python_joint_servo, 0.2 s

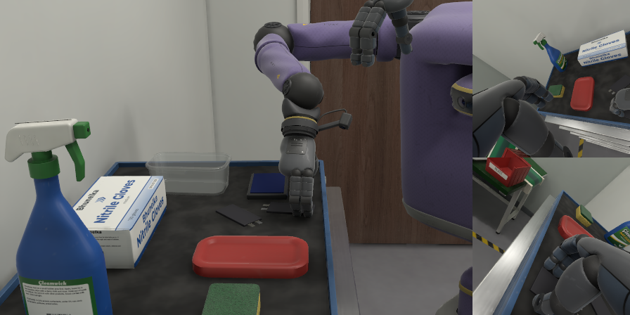R joints 96 49 -100 113 65 -50 38, 506 -158 975, -1 0 -100, 81 59 -1, 37, tips 17 13 106, 26 66 106, 7 66 106. L joints 123 8 -80 90 81 -99 81, 468 -28 1249, 0 0 -100, -100 0 0, 83, tips 17 11 104, 26 -92 107, 7 -92 107. Torso joints 352. Camera 1153 491 1391, -57 -75 -34, -78 62 -5
right.servo_j([1.674, 0.853, -1.744, 1.967, 1.134, -0.871, 0.655])
right.gripper.move(0.037)
right.move_thumb(0.017, 0.013, 0.106)
right.move_index(0.026, 0.066, 0.106)
right.move_middle(0.007, 0.066, 0.106)
left.servo_j([2.146, 0.133, -1.399, 1.579, 1.405, -1.722, 1.420])
left.gripper.move(0.083)
left.move_thumb(0.017, 0.011, 0.104)
left.move_index(0.026, -0.092, 0.107)
left.move_middle(0.007, -0.092, 0.107)
torso.move(0.352)

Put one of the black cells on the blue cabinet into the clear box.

right.gripper.move(0.028)
right.move_thumb(0.017, 0.017, 0.106)
right.move_index(0.026, 0.060, 0.106)
right.move_middle(0.007, 0.060, 0.106)
